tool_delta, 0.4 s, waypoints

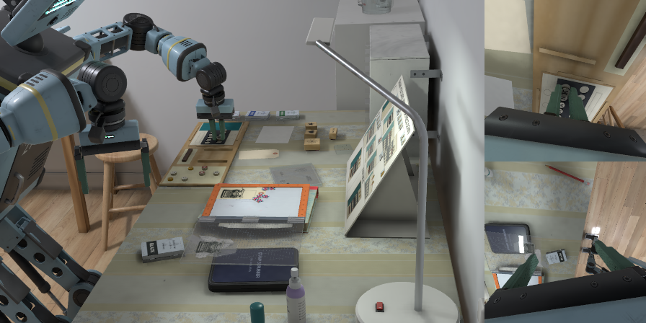R -290 555 1218, -2 100 -2, -98 -2 -18, 110. L -131 773 2010, 2 99 16, -99 -1 17, 16. Base. Camera 808, -3 40 92, 100 7 0

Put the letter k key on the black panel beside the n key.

R500500500500500500501 L500500506500500500484 B500500500
